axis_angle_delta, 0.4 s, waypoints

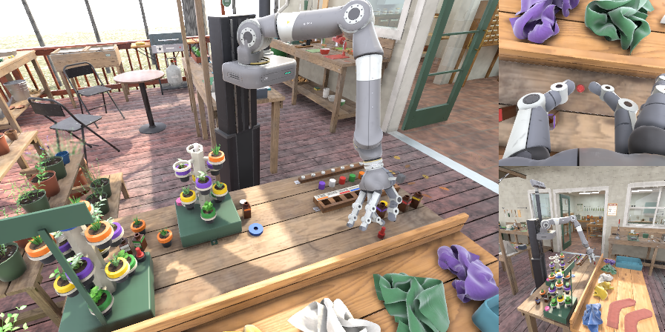R 746 7 874, 54 -14 -83, -26 -97 0, 25, tips 0 -25 175, 30 125 157, 0 23 178, -30 124 157. Base. Camera 965 -742 1520, -66 51 -55, 62 78 -2

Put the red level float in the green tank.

position: -0.1 0.1 -4.2; rotation: -0.19 0.98 0.10 0.1; gripper: 1.9; thumb: 0.0 0.3 0.0; index: 0.0 0.0 0.0; middle: 0.0 -0.3 0.0; ring: 0.0 0.0 0.0
base: 0.0 0.0 0.0
